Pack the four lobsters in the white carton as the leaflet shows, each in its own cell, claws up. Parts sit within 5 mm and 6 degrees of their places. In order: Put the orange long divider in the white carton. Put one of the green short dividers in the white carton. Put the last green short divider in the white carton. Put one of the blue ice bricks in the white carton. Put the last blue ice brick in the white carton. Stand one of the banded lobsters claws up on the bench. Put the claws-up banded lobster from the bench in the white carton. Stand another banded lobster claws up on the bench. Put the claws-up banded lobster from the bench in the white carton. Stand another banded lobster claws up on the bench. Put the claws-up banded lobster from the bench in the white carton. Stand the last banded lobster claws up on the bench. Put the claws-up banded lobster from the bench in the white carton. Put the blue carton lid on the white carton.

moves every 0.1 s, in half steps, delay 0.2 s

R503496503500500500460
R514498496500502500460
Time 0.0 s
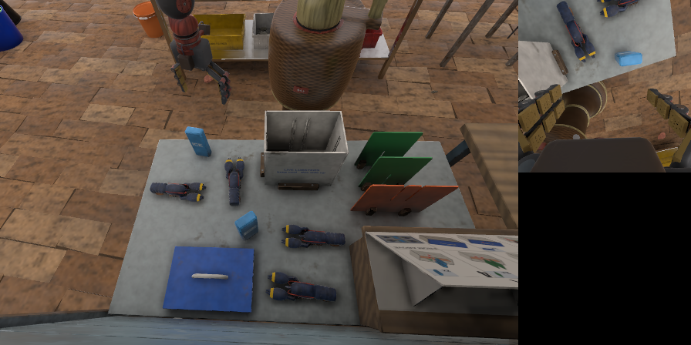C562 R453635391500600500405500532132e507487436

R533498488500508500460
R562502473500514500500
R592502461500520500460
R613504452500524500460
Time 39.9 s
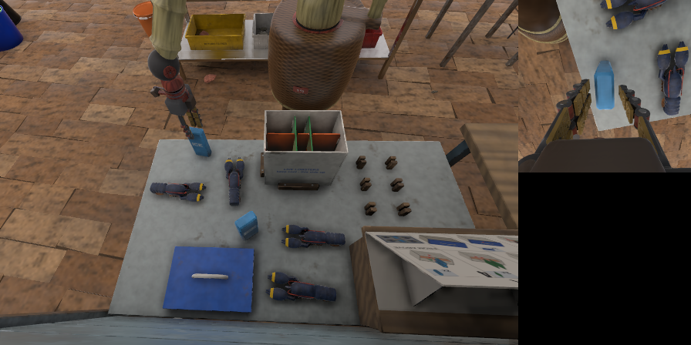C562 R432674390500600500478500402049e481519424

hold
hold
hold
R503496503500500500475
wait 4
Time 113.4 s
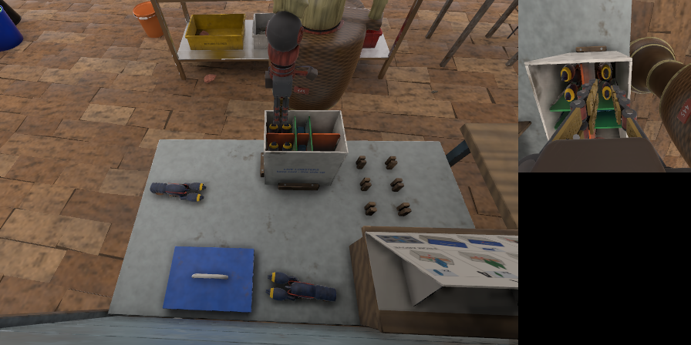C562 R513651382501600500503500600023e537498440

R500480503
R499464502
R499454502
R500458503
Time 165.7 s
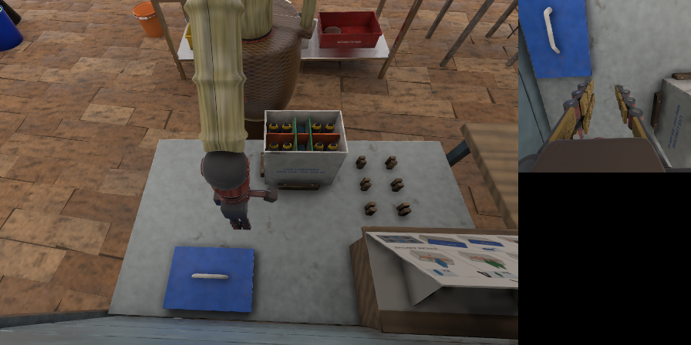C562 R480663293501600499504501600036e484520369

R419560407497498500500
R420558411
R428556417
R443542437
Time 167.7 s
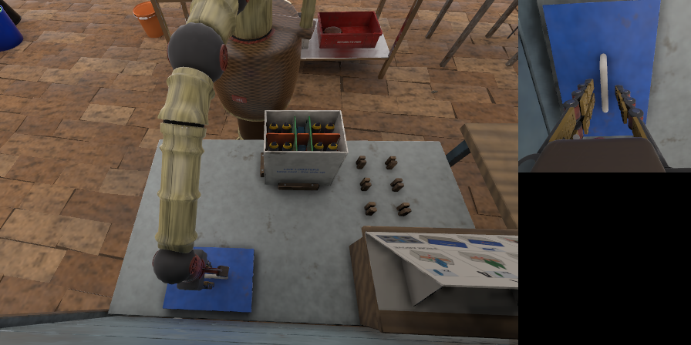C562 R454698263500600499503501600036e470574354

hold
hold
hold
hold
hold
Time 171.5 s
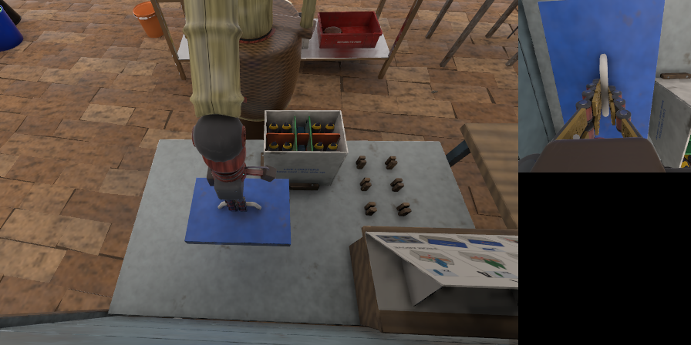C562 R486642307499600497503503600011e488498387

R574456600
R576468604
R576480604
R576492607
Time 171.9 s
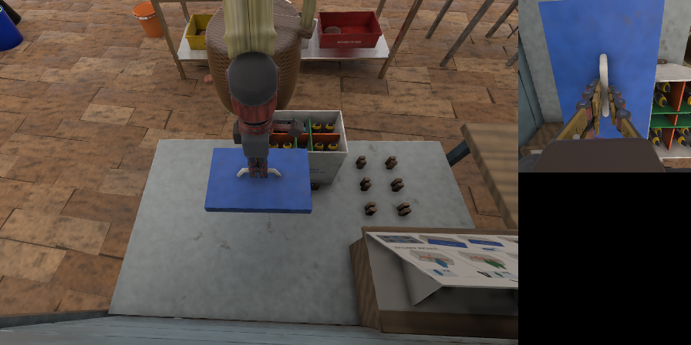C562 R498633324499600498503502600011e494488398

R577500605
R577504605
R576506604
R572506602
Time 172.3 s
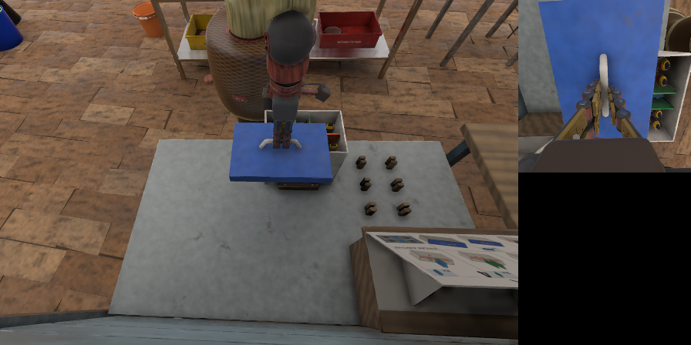C562 R516632347499600498503502600011e502480414

R567506592
R552504572
R535502549
R517498524
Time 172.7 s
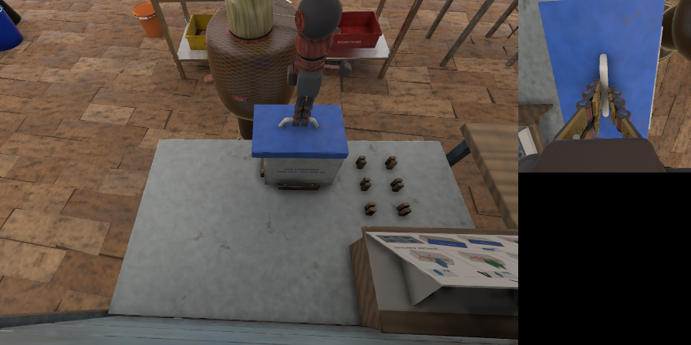C562 R528633365499600498503502600011e506478422

hold
hold
hold
hold
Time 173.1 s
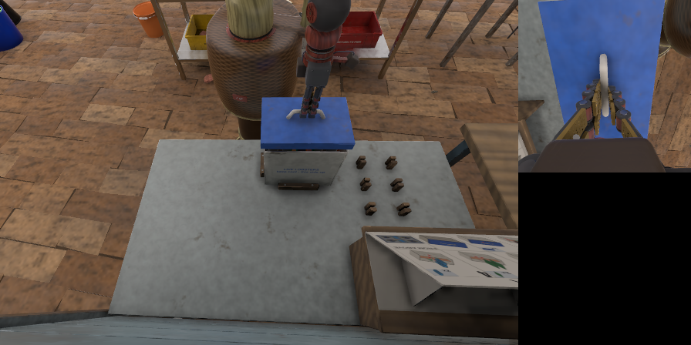C562 R533634371500600499503501600011e508477424

hold
R502510504
R503524503499502502500
R503536503
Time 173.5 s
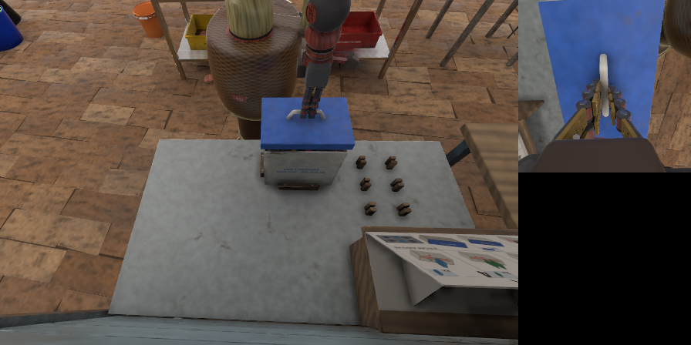C562 R533634371500600499503501600011e508477424

R502536501
R499532504
R499526504498500499500
R499522504
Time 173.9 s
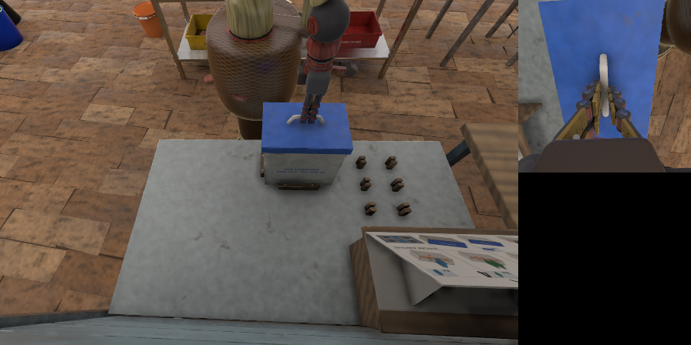C562 R534642371499600499504502600011e512482418

R499518504
hold
hold
R499498502
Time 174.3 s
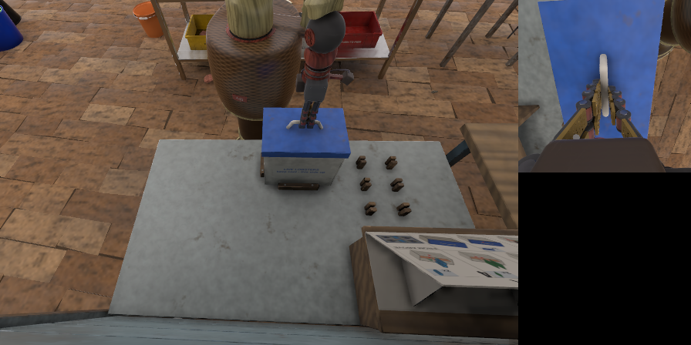C562 R534647371500600498504502600011e513484415

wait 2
R497498503500500500540
R497498503500500500540
R497498503500500500540
R497498503500500500540
R499498502500500500540
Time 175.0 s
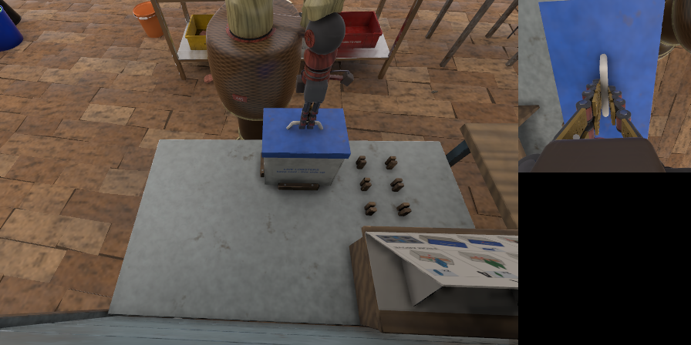C562 R534647371500600498504502600014e513484415

R500496503500500500536
R500496503
hold
hold
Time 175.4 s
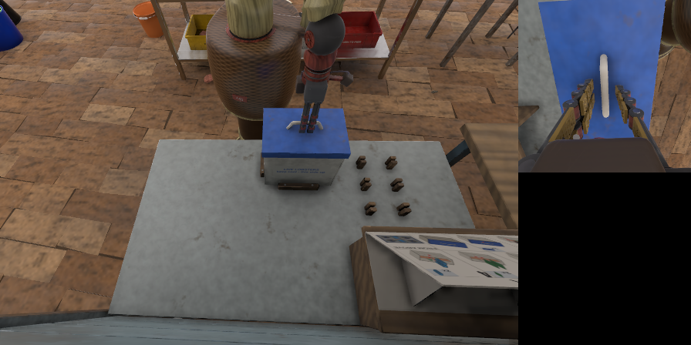C562 R534647371500600498504502600046e513484415

hold
R497488503
R497472503
R499446502
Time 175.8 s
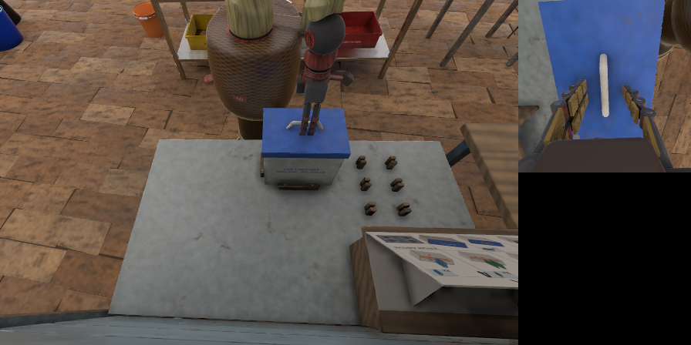C562 R534647371500600498504502600060e513484415

R499420502
R500404503
R500402503
R499416502
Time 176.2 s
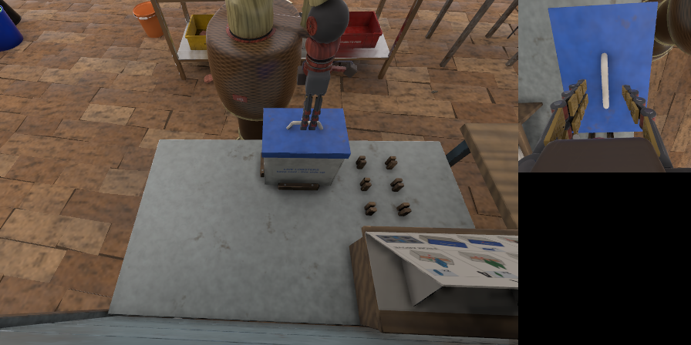C562 R534638371500600498504502600060e510479422

R500438500
R500464500
R500484500
hold
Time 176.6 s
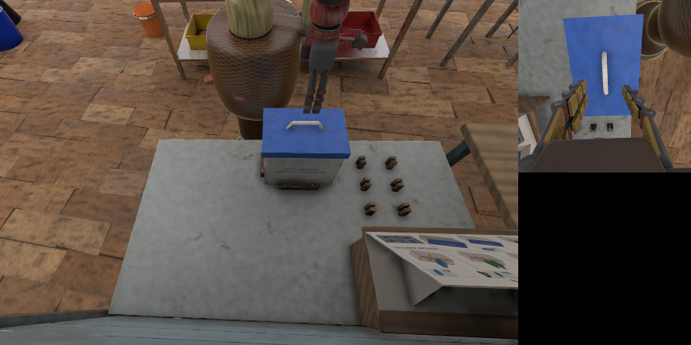C562 R534620371500600498504502600060e504472435

hold
hold
hold
hold
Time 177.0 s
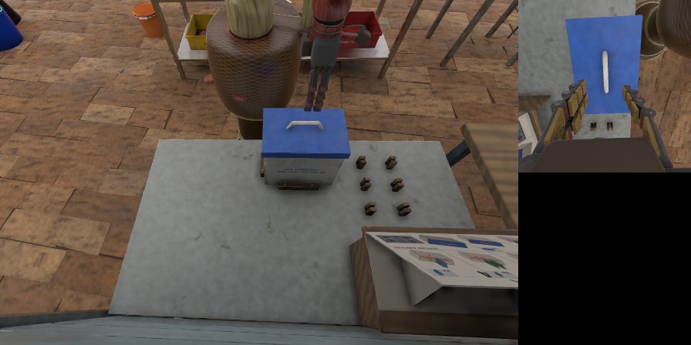C562 R534619371500600498504502600060e504472435

hold
hold
R497498503
hold
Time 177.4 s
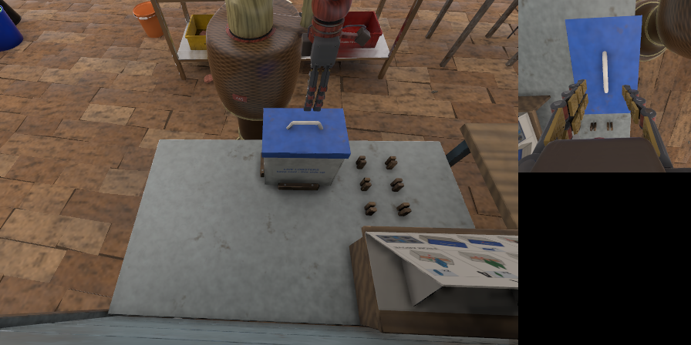C562 R534619371500600498504502600060e504472435

hold
R499496502
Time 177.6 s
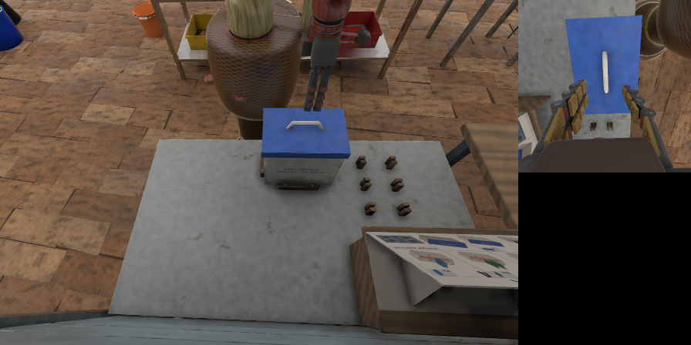C562 R534619371500600498504502600060e504472435

done
